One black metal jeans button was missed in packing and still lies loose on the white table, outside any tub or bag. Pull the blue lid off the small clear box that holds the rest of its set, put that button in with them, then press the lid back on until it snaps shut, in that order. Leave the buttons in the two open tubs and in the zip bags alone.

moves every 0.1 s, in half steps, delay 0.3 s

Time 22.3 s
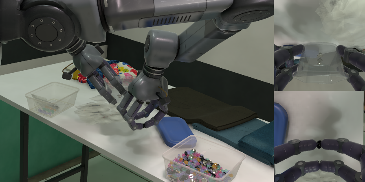C521 R513644560488598518417500444006t522487655i522512656m478508655r478492655e549528461 L493632587566573515478500597060t523541675i522462675m478456675r478547675e353560532

R492414532500510500500i500495497 Li503539487m503542487r503455486
R490420539499512498500t500502499m500497498r500503498 Li503539487m503542487r503455486
R485430545497516500500e509540526 Li503539487m503542487r503455486
R482456551500518500500e510564538 Li503539487m503542487r503455486
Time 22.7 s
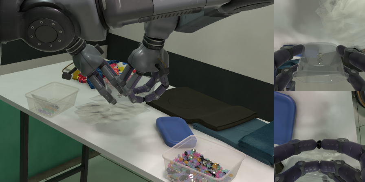C521 R511625565489598518414500449006t522487655i522512656m478508655r478492655e548524458 L493632587566573515477500597060t523541675i522462675m478456675r478547675e353560532

R481480556500518500500i500494496 Li503539487m503542487r503455486
R483494555500520500500 Li504539487m504542487r504455486
R485506554500520500500 Li504539487m504542487r504455486
R483516555502520499500e484618557 Lt498476494i504538487m504542487r504455486
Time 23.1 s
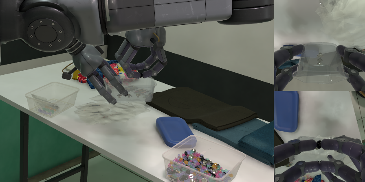C521 R508612576492598519408500460006t522487655i522512656m478508655r478492655e549531463 L493632587566573516477500597060t523541675i522462675m478456675r478547675e353560532

R484526547502516499500e481582549 Li504538487m504542487r504455486
R488532530502510499500e486546530 Li504538487m504542487r504455486
R493526513t500502500i500495497e493522511 Li504538487m504542487r504455486
Rm500498499r500502499e498506501 Li504538487m504542487r504455486
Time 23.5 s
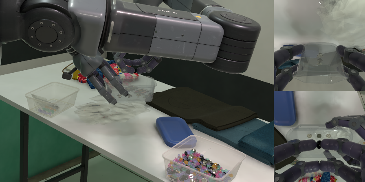C521 R505614588494598520403499474006t522487655i522512656m478508655r478492655e549556475 L493632587566573516477500597061t522541675i522462675m478456675r478547675e353560532

Rt500501500i500496497m500499499 Li504538487m504542487r504455486
Rr500501500 Li504538487m504542487r504455486
Li504538487m504542487r504455486
R500508500t500503499i500493496m500495498r500504498 Li504538487m504542487r504455486
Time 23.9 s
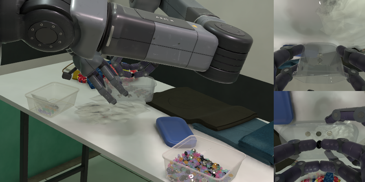C521 R504618591495598520403500477006t522487656i522512656m478508655r478492655e546563479 L493632587566573516477500597061t522541675i522462675m478456675r478547675e353560532

R500520500t500506497i500489493m500491495r500508495 Li504538487m504542487r504455486
R500530500t500507496i500487492m500490494r500510494 Li504538487m504542486r504455486
R499534498t500508496i500486491m500490494r500511494 Li504538487m504542486r504455486
R499530498t500507497 Li504538487m504542487r504455486
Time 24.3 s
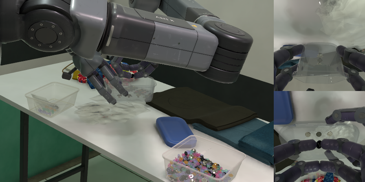C521 R504619591495598520403500477006t522487656i522512656m478508655r478492655e547563479 L493632587566573516477500597061t522541675i522462675m478456675r478547675e353560532

R500522500 Li504538487m504542487r504455486
R500516500t500505498 Li504538487m504542487r504455486
R500512500t500505499m500490495r500510495 Li504538487m504542487r504455486
R500508500t500502500i500493496m500495498r500505498 Li504538487m504542487r504455486
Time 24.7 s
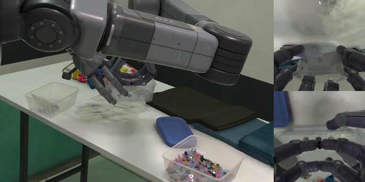C521 R504626591495598520403500477004t522489654i522512657m478507655r478493655e546564479 L493632587566573515478500597061t522541675i522462675m478456675r478547675e353560532

Rt500500499i500501500m500499500r500500499 Li504538487m504542487r504455486
Rt500498500i500502500m500502500r500498500 Li504538487m504542487r504455486
Rt500497500i500503500m500503500r500497500 Li504538487m504542487r504455486
Rt500495500i500504499m500504499r500496499 Li504538487m504542487r504455486
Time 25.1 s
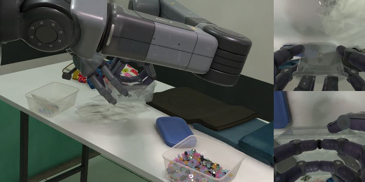C521 R504629591495598520403500477004t522489655i522512657m478507655r478493655e546565479 L493632587566573515478500597061t522542675i522462675m478456675r478547675e353560532

Rt500495501i500505499m500508500r500492500 Li504538487m504542487r504455486
Li504538487m504542487r503455486
Ri500502500m500506501r500495501 Li504538487m504542487r503455486
Li504538487m504542487r503455486
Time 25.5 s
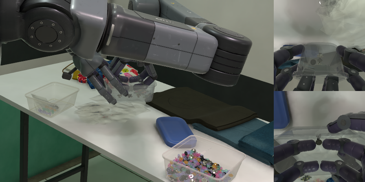C521 R504629591495598521403500477012t522485654i522516656m478511655r478489655e546565479 L493632587566573515478500597061t522542675i522462675m478456675r478547675e353560532

Rt500500501 Li503538487m504542487r503455486
R499488498 Li503538487m503542487r503455486
R499472498r500499500 Li503538487m503542487r503455486
R502452499499500498500t500491500i500508500m500509500r500491500 Li503538487m503542487r503455486
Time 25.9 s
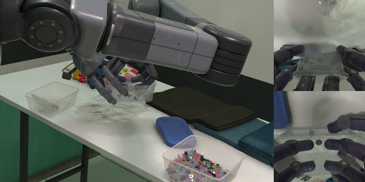C521 R504629591495598521403500477017t522482655i522518656m478518656r478483655e546565479 L493632587566573515478500597061t522542675i522462675m478456675r478547675e353560532

R507438496t500483502i500517502m500517503r500482503 Li503538487m503542487r503455486
R527446486497500500500t500482509i500524516m500524517r500476517 Li503538487m503542487r503455486
R553470470494500499500t500477519i500522518m500521518r500478518 Li503538487m503542487r503455486
R571490463492500499500t500474516i500525514m500525514r500475514 Li503538487m503542487r503455486
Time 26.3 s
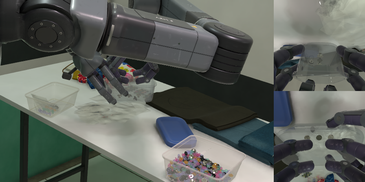C521 R504621591495598520403500477026t522477656i522522656m478522656r478478656e547564479 L493632587566573515478500597061t522542675i522462675m478456675r478547675e353560532

R575498462492500499500t500477509i500520506m500520506r500480506 Li503538487m503542487r503455486
R574510461493500498500t500487502m500514502 Li503538487m503542487r503455486
R571522463493500498500r500494500 Li503538487m503542487r503455486
R565536465493500498500 Li503538487m503542487r503455486
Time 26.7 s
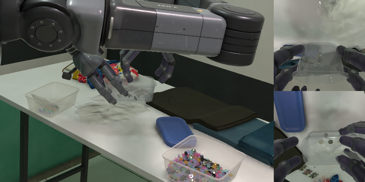C521 R516615584496599516403500477088t522446675i522553675m478553675r478447675e549552473 L493632587566573515478500597061t522542675i522462675m478456675r478547675e353561532

R560550469493500498500 Li503538487m503542487r503455486
R554560471493500498500 Li503538487m503543486r503455486
R544564475494500499500 Li503538487m503543486r503455486
R538556480 Li503538487m503543486r503455486
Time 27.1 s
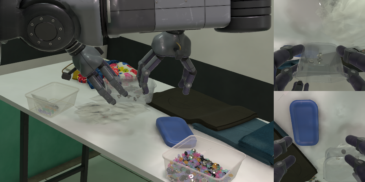C521 R531621576498599511403500477106t522437676i522562676m478565676r478438676e550536467 L493632586566574515478500597060t522541675i522462675m478456676r478547675e353561532

R529546484499500498500 Li503538487m503542486r503455486
R524536488497500497500 Li503538487m503542486r503455486
R518528490 Lt499477495i503538487m503542487r503455486
R512518493 Li503538487m503542487r503455486
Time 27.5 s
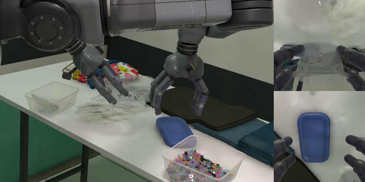C521 R541635571498600507403499477106t522437676i522562676m478563676r478438676e550535466 L493632587566573516478500597060t522541675i522462675m478456675r478547675e353560532

Li503538487m503542487r503455486
Li503538487m503542486r503455486
Li503538487m503542487r503455486
Li503537487m503542487r503455486
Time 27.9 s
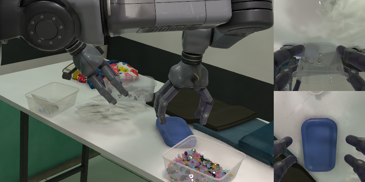C521 R545640569499600506403500477106t522437676i522562676m478563676r478438676e550536466 L493632587566573515478500597060t522541675i522462675m478456675r478547675e353560532

Li503537487m503542487r503455486
Li503537487m503542487r503456486
R500510500 Li503537487m503542487r503456486
R500528500 Li503537487m503542487r503456486
R500540500 Li503537487m503542487r503456486
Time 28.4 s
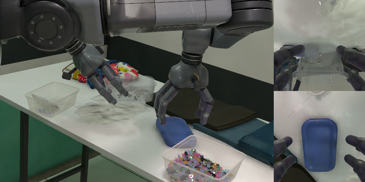C521 R545640569499600506403500477106t522437676i522562676m478563676r478438676e550536466 L493632587566573515478500597060t522541675i522462675m478456675r478547675e353561532

R500544500 Li503537487m503542487r503456486
R499538498 Li503537487m503542487r503456486
R499528498 Li503537487m503542487r503456486
R500520500 Li503537488m503542487r503456487
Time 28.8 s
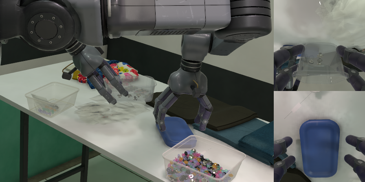C521 R545646569499600506403500477106t522437676i522562676m478563676r478438676e550539467 L493632587566573516477500597060t522541675i522462675m478456675r478547675e353560532

R500516500500500500500t500503500r500501500 Li503537488m503542487r503456487
R500510500t500509500i500492500m500491500r500509500 Li503537487m503542487r503456486
R500504500t500507500i500489500m500489500r500512500 Li503537487m503542487r503456486
Rt500509500i500489500m500489500 Li503537487m503541487r503456486
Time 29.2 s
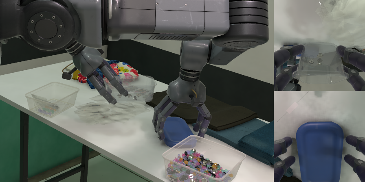C521 R545653569499600506403500477106t522437676i522562676m478563676r478438676e550543468 L493632587566573516477500597060t522541675i522462675m478456675r478547675e353560532

Rt500504500m500492500r500508500 Li503537488m503542487r503456487
Rt500516499i500475498m500475498r500526498 Li503537488m503542487r503456487
Rt500528496i500458493m500458493r500543492 Li503537487m503542487r503456486
R499490498t500530496i500456492m500456492r500545491 Li503537487m503542487r503456486
R499474498 Li503537488m503541487r503456486
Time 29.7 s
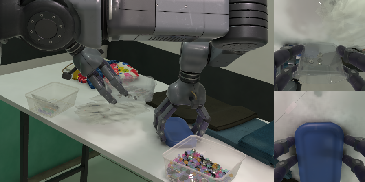C521 R545654569499600506403500477094t522444676i522557676m478557676r478444676e550544469 L493632587566573515478500597060t522541675i522462675m478456675r478547675e353560532

R498450501 Li503537488m503542487r503456487
R498428501 Li503537488m503542487r503456487
R500408500 Li503537488m503542487r503456486
R499398498 Li503537488m503541487r503456486
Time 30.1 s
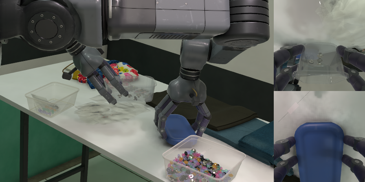C521 R545650569499600506403500477091t522445676i522555676m478555676r478445676e550542468 L493632587566573515478500597060t522541675i522462675m478456675r478547675e353561532

R493396504498490501500e497472484 Li503537488m503541487r503456486
R482400512498474501500e499492493 Li503537488m503541487r503456487
R475412520498462501500 Li503537488m503541487r503456487
R469424522500456500500 Li503537488m503541487r503456486
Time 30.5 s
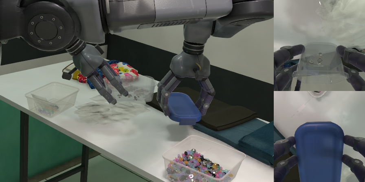C521 R545629569499600506403501476091t522445676i522555676m478555676r478445676e549531465 L493632587566573515478500597060t522541675i522462675m478456675r478547675e353561532

R465430523500454500500 Li503536488m503541488r503456487
R465432523498452501500 Li503536488m503541488r503456487
R466436525498452501500 Li503536488m503541488r503457487
R469444522500454500500 Li503536488m503541488r503457487
